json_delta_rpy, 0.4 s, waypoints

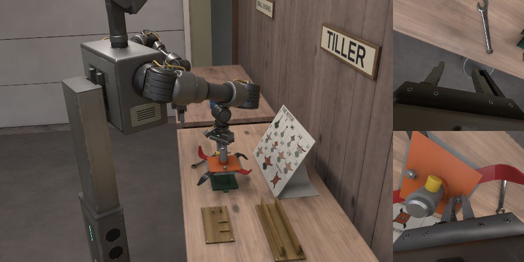R 472 -47 944, 0 0 -100, -25 97 0, 16. L 441 261 1018, 0 0 -100, -35 -93 0, 64. Base. Camera -485 -1333 1808, 49 77 -42, 83 -55 -4

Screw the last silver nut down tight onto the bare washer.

{"right": {"position": {"x": -0.2, "y": 0.0, "z": 1.1}, "rotation": {"roll": 0.0, "pitch": 0.0, "yaw": -5.8}, "grip": 0.28}, "left": {"position": {"x": -0.3, "y": -0.5, "z": 0.5}, "rotation": {"roll": -0.4, "pitch": -0.4, "yaw": 0.0}}, "base": {"forward": 0.0, "left": 0.0, "turn_left": -0.1}}
